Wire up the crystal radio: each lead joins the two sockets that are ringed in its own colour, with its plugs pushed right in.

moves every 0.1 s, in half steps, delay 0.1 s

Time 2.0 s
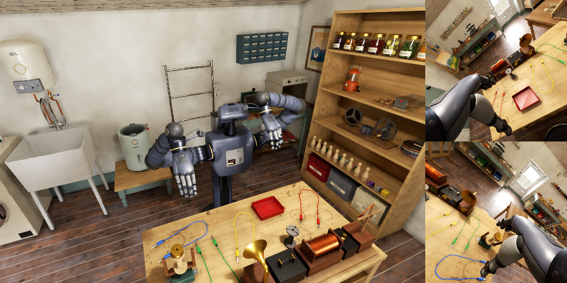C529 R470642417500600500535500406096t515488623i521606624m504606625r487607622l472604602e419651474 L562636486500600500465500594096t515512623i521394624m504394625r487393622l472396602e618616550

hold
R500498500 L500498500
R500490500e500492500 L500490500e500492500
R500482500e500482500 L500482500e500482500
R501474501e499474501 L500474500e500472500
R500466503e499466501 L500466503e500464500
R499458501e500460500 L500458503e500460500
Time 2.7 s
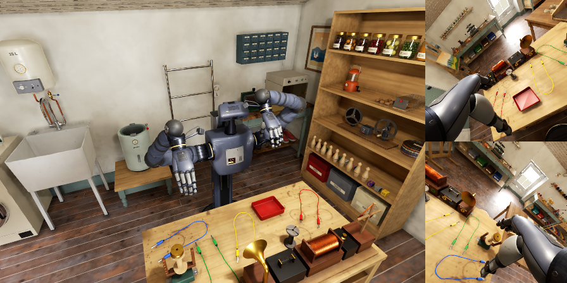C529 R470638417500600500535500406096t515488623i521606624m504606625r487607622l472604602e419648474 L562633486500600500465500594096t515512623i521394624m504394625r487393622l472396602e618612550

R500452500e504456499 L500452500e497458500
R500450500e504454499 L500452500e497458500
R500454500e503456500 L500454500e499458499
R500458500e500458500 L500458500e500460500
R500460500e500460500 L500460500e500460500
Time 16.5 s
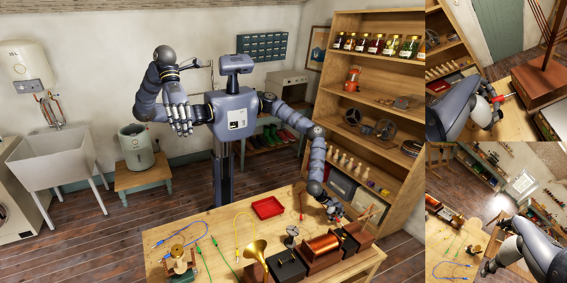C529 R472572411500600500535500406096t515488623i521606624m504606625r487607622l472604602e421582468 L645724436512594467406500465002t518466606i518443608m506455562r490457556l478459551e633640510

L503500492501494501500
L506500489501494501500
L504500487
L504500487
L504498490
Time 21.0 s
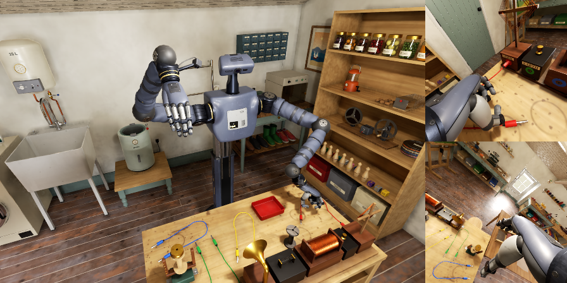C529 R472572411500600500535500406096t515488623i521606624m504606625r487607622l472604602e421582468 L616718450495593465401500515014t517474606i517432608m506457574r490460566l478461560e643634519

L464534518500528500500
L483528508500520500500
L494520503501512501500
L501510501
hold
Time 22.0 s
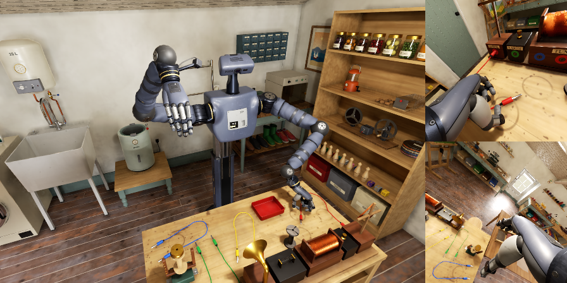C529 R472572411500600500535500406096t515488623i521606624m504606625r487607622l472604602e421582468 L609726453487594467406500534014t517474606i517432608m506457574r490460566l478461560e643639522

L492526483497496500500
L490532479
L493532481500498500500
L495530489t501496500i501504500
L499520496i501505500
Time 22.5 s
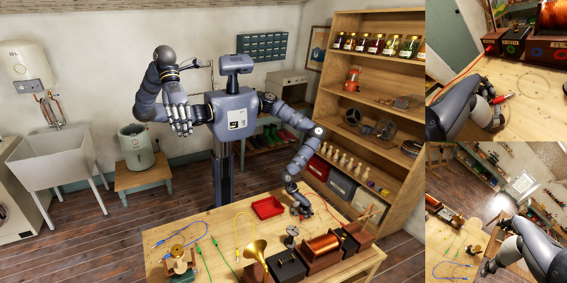C529 R472572411500600500535500406096t515488623i521606624m504606625r487607622l472604602e421582468 L607734449488593466405500532014t517474606i517432608m506457574r490460566l478461560e638645519

L500510500t500496500i500505500
L501506501i500505500
Li500505500
Lt500498500i501505500
Lt500497500i501505500
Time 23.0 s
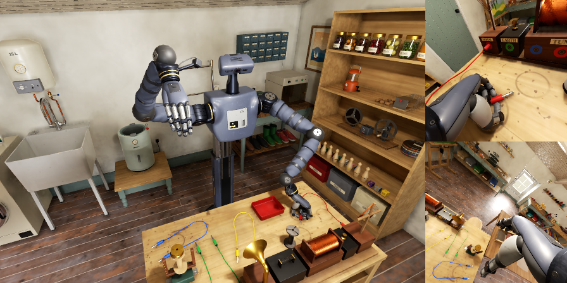C529 R472572411500600500535500406096t515488623i521606624m504606625r487607622l472604602e421582468 L607735448488593465405500532006t518469606i518440607m506457574r490460566l478461560e637647518

Lt500496501i501504501
Lt500498499i500502499
Lt500492497i501506496m500500497r500499498l501499498
R501500499 Lt501487493i502511492r500500497
Lt501486493i502513492m500500497r500500497l501500497
Lt501486493i502514492m500500497r500500497l501500497
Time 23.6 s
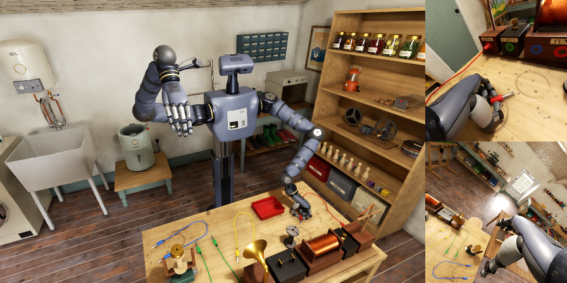C529 R472572411500600500535500406096t515488623i521606624m504606625r487607622l472604602e421582468 L607735448488593465405500532002t518466605i519443607m506457572r490460564l479461558e637647518

Lm500500497r500500497
Lt501487494m500500497r500500497l500500498
Lm500500497r500500497l500500498
L501498501
L501492501501498501500m500500497r500499497l500499498
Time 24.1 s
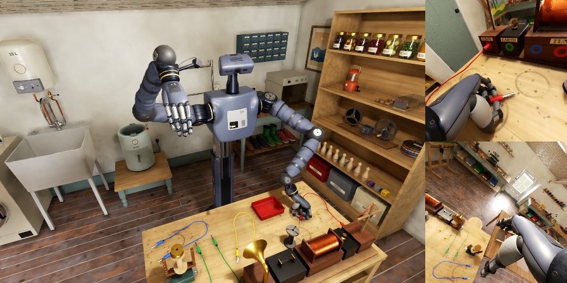C529 R472572411500600500535500406096t515488623i521606624m504606625r487607622l472604602e421582468 L607735448488593465405500532001t518465605i520443607m506456567r490460560l479461555e637647518

L503476500503494506500t502488494i501513493m500500497l500499498
L503460500505488511500t502493496i500508496r500499498l500499498
L503448497510482521500t501495497i500506497m500499498
L500442492511476531500r500499499l500499499
L499448482509470538500i501508496m500499499
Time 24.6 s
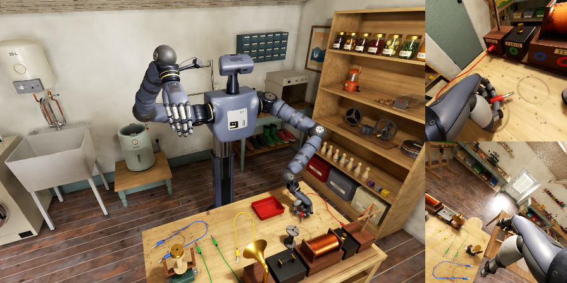C529 R472572411500600500535500406096t515488623i521606624m504606625r487607622l472604602e421582468 L607728448482593468403490523001t518466606i519443608m507456564r490459557l478459552e640642520

L498460469508466543500i501507497r499499499
L495478452503466544500r499498499e496492490
L493490440501466544500t501494497i502508496
L488496436496466545500t501492496i502510495
L487502438494468542500t501491495i502511494
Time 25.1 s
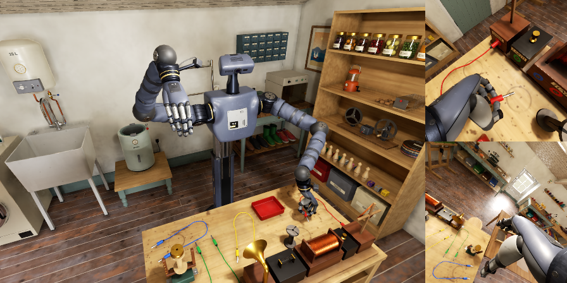C529 R472572411500600500535500406096t515488623i521606624m504606625r487607622l472604602e421582468 L605718438457583463413452493002t518466606i519442608m506455563r490457556l478458551e641639519

L483506442491470537500t501489494i502512493
L478512449490474530500t501488493i502513492
L474516459490482521500t502486492i503514491
L468520467493488513500
L467518474496494507500t502488494i501513493
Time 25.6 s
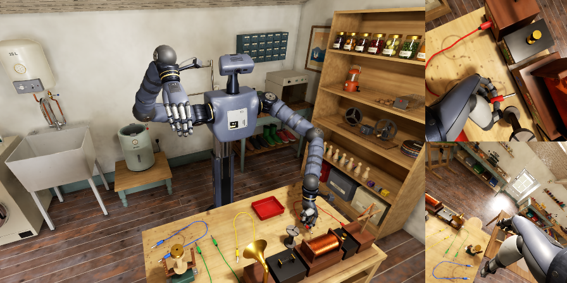C529 R472572411500600500535500406096t515488623i521606624m504606625r487607622l472604602e421582468 L599720422445563445436426478002t518466606i520443607m506455563r490457556l478458551e634647515

L469516480497498503500t501493497i501508496e475508480
L475512485499498501500t501495497i501506497e481502483
L480508491t501495497
L486504494
L493502496
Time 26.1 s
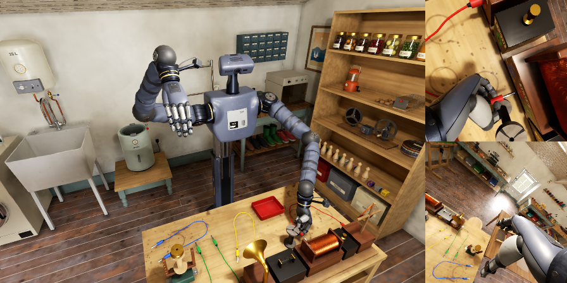C529 R472572411500600500535500406096t515488623i521606624m504606625r487607622l472604602e421582468 L591724416445560442440423478002t518466606i518443608m506455563r490457556l478458551e627650510

L497500497
L500500497
hold
L500498497
hold
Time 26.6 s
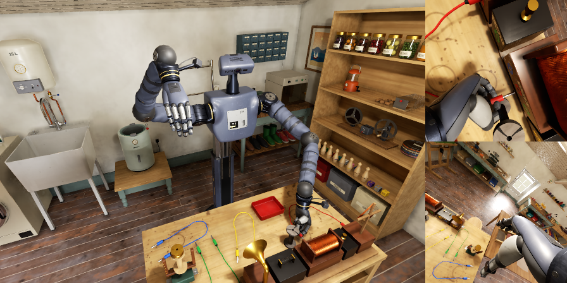C529 R472572411500600500535500406096t515488623i521606624m504606625r487607622l472604602e421582468 L590724415445560442440423478002t518466606i518443608m506455563r490457556l478458551e626650509

hold
hold
L501500499500498500500
L504500496500496500500
L506500492501496499500
L506500489501496499500
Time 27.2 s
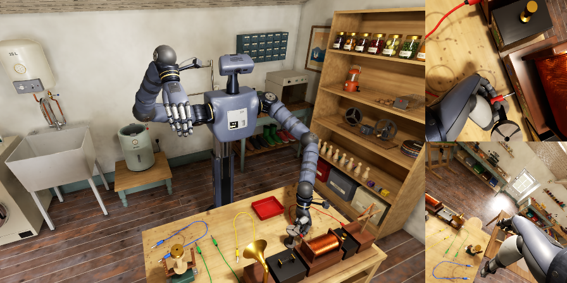C529 R472572411500600500535500406096t515488623i521606624m504606625r487607622l472604602e421582468 L591724414446560441440423477002t518466606i518443608m506455563r490457556l478458551e625650509

L504498487
L504500487
L503500492
L503500494
hold
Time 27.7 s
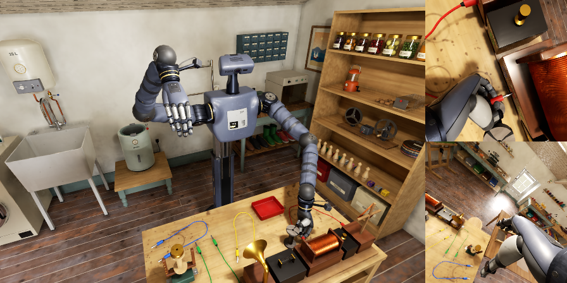C529 R472572411500600500535500406096t515488623i521606624m504606625r487607622l472604602e421582468 L592724411447561441440424475002t518466606i518443608m506455563r490457556l478458551e623650507

hold
hold
L504500493t500491495i502511494m500500501
L506498486t501488494i503513492
L506498483
L507498482t502485492i503515491
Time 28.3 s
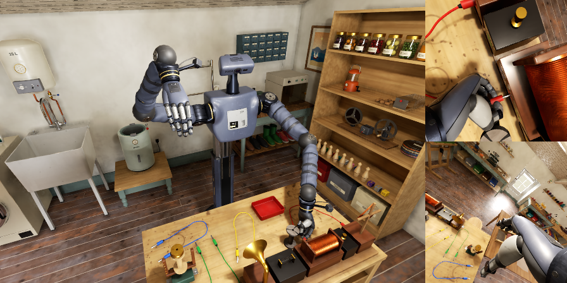C529 R472572411500600500535500406096t515488623i521606624m504606625r487607622l472604602e421582468 L593724410447561441440424475002t517466606i518443607m506455563r490457556l478458551e621650505

L507498479t503482490i504518489m500500499
L509498478t503480488i504520487
L509496475t504477486i505522484
L510498473t505475483i506524481
L510498473t505473481i506526479
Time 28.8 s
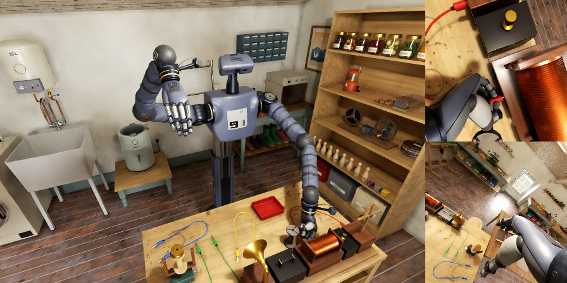C529 R472572412500600500535500406096t515488623i521606624m504606625r487607622l472604602e421582468 L594724406447561441440424475001t517465606i519443608m507455563r490457556l478458551e617650502

L513496473
L513498473
L513498473
hold
Lt506480488i505522486
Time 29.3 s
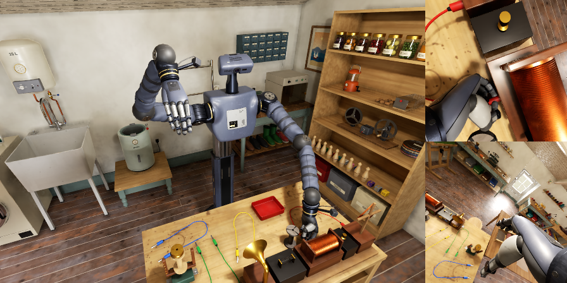C529 R472572413500600500535500406096t515488623i521606624m504606625r487607622l472604602e421582468 L595724404447561441440424475000t514464604i518442608m507455563r490457556l478458551e613650500

L510498482t503493497i502509496
L507498487t501501500i500501500
L503500492t501503500i500499500
L499500499t501504501i500498499
L499500504t501505501i500497499
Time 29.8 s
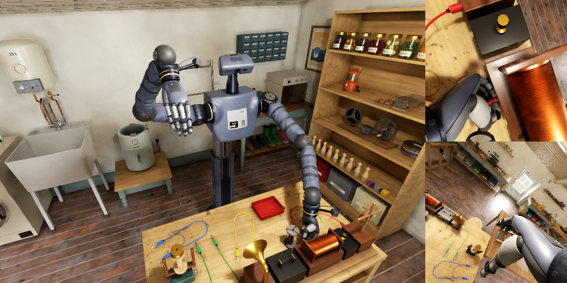C529 R472572411500600500535500406096t515488623i521606624m504606625r487607622l472604602e421582468 L595724403448561440440424475002t513465605i518441609m507455563r490457556l478458551e615650501

Lt502506501i499494499m500501505r500502504l501502502
Lt503503501i499495500m500501506r500501503l501502506
L499500501m500500506r500502507l500501504
L499500501m500500506r500500504l500500503
L500496503t501500500i500501500m500500505r500500504l500500502
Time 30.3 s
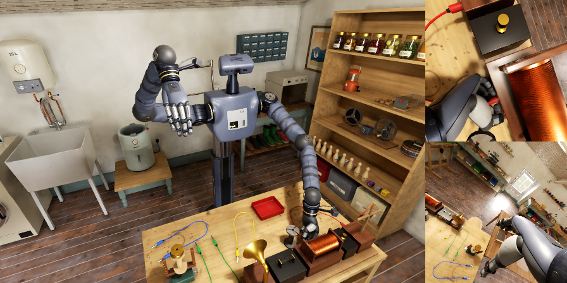C529 R472572411500600500535500406096t515488623i521606624m504606625r487607622l472604602e421582468 L595723404447561441440424475011t516471606i517434608m507456568r490459560l478460555e615650501

L503490509m500500504r500500502
L505480520r500500502l500500502e532486513
L507470530t500502500i499498500r500500502e546480522
L511460545501506499500i500497500
L516454560503512494500t500502500r500501501l501500501
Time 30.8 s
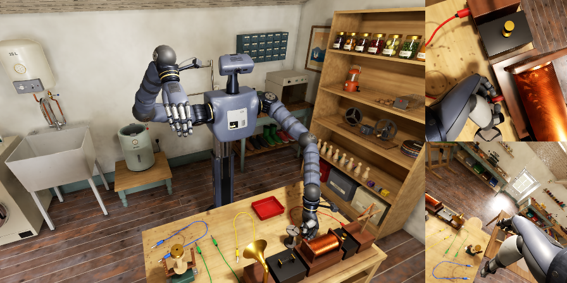C529 R472572411500600500535500406096t515488623i521606624m504606625r487607622l472604602e421582468 L596719408447561440440424475011t517472606i517435608m507456574r490459565l478460558e622647505

L527454574506520489500i500499500
L535454583509528483500
L547456589509538478500e567454558
L554460590508544473500e563452562
L561464589505548470500e558456569
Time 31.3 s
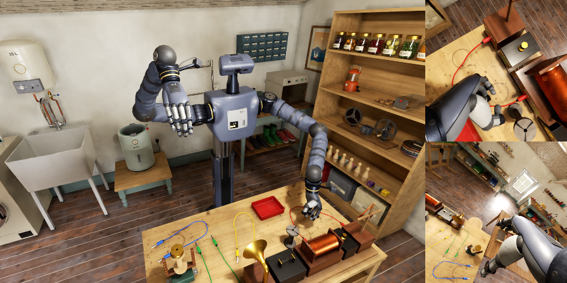C529 R472572411500600500535500406096t515488623i521606624m504606625r487607622l472604602e421582468 L604707428445571456426434486015t517474606i517432608m507456574r490460566l479460559e641638518

L566466589502548470500e554456576
L569466589499548470500
L569468586495548472500
L569470586492546472500
L571470588489546472500
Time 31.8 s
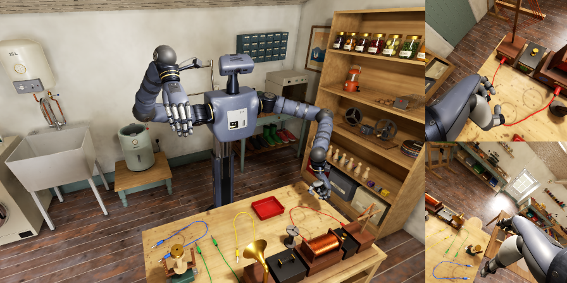C529 R472572411500600500535500406096t515488623i521606624m504606625r487607622l472604602e421582468 L622699454453586479413457523015t517474606i517432608m507456574r490460566l479460559e655627541

L569472589486546474500
L568474587483546477500
L566484589482546478500
L561496589481542480500
L548508579482536484500
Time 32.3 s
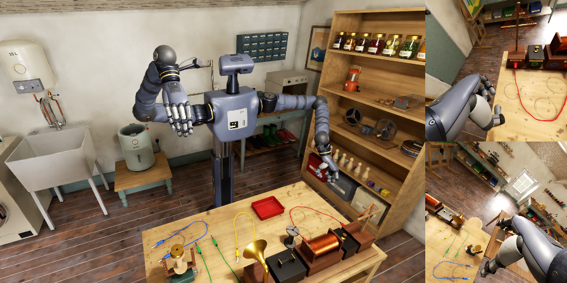C529 R472572411500600500535500406096t515488623i521606624m504606625r487607622l472604602e421582468 L641692478467593484424484563015t517474606i517432608m507456574r490460566l479460559e659619576

L538516566485530490500
L527518546489520494500
L516514529494512497500
L507510513497506500500
hold
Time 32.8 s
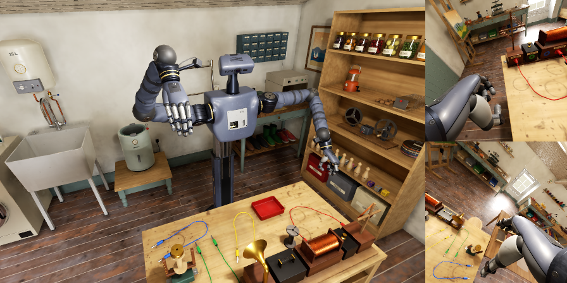C529 R472572411500600500535500406096t515488623i521606624m504606625r487607622l472604602e421582468 L650695493471594480441499580015t517474606i517432608m507456574r490460566l479460559e654614595

hold
hold
B500500504
B500500517
B500500534
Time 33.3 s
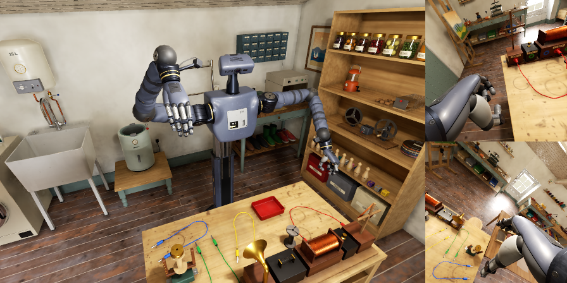C529 R473572411500600500536500407096t515488623i521606624m504606625r487607622l472604602e422582468 L652696495471593479441500581015t517474606i517432608m507456574r490460566l479460559e654614596

R506500500 L503500503 B500500550
B500500560
R507498502 B500500565
L500500503 B500500564
B500500558
